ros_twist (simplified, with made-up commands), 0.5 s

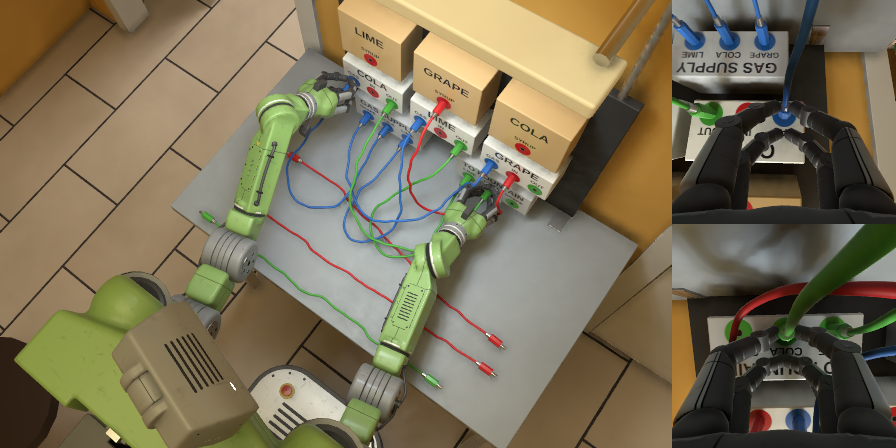R 779 -98 85, 94 0 -33, 0 100 0, 10, tips 18 -10 144, 18 16 145, -18 4 142, -18 -4 142. L 762 300 209, 81 -3 -59, 3 100 0, 8, tips 18 13 147, 18 -11 147, -18 -8 147, -18 9 147. Base. Camera 131 -306 1571, 24 28 -93, 60 -79 -9

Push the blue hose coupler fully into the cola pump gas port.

right_twist: {linear: {x: 0.000, y: 0.000, z: 0.000}, angular: {x: 0.00, y: 0.00, z: 0.00}}
right_gripper: {position: 0.000}
right_thumb: {thumb_x: 0.000, thumb_y: 0.000, thumb_z: 0.000}
right_index: {index_x: 0.000, index_y: 0.000, index_z: 0.000}
right_middle: {middle_x: 0.000, middle_y: 0.000, middle_z: 0.000}
right_ring: {ring_x: 0.000, ring_y: 0.000, ring_z: 0.000}
left_twist: {linear: {x: 0.005, y: -0.001, z: 0.003}, angular: {x: 0.00, y: 0.00, z: 0.03}}
left_gripper: {position: 0.000}
left_thumb: {thumb_x: -0.001, thumb_y: -0.021, thumb_z: -0.009}
left_index: {index_x: 0.000, index_y: 0.035, index_z: -0.014}
left_middle: {middle_x: 0.000, middle_y: 0.028, middle_z: -0.014}
left_ring: {ring_x: 0.000, ring_y: -0.027, ring_z: -0.014}
cmd_vel: {linear: {x: 0.000, y: 0.000}, angular: {z: 0.000}}
